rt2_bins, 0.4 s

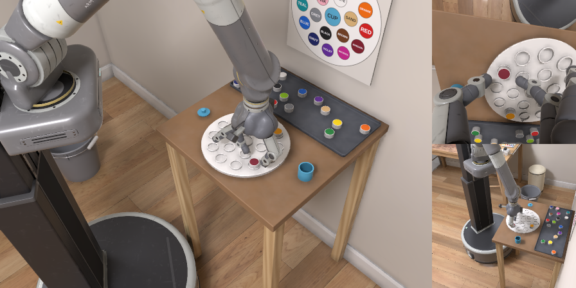R 517 -62 859, -1 2 -100, -56 83 2, 44, tips 0 -35 175, 30 115 165, 0 32 177, -30 110 168. Base. Camera 313 -786 1687, 10 69 -72, 98 -21 -7

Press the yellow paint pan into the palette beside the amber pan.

0 182 146 133 128 128 128 179 128 128 128 128 134 123 128 129 129 128 135 122 128 128 128
